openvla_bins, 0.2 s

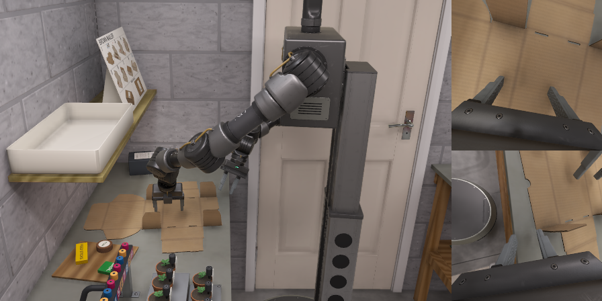R 1 167 1850, -38 92 -2, -89 -38 -25, 40. L -224 225 1705, -4 72 69, 99 -3 10, 90. Camera 871, 1 -93 -37

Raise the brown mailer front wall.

128 128 128 128 128 128 93 128 128 128 128 128 128 209
